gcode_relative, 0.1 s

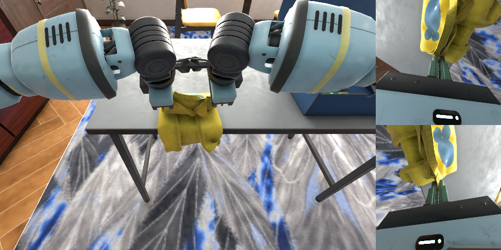R 612 -75 92, 42 0 -91, 91 8 41, 5. L 606 59 88, 42 0 -91, -91 -7 -42, 4. Base. Head 0 49. Camera 223 0 422, 66 0 -75, 0 -100 0

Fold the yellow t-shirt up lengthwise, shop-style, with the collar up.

T1 G91 G1 X7.5 Y0.9 Z5.8 A0.0 B1.0 C0.0 S2.6
T2 G91 G1 X7.1 Y0.3 Z6.1 A0.0 B1.0 C0.0 S2.4
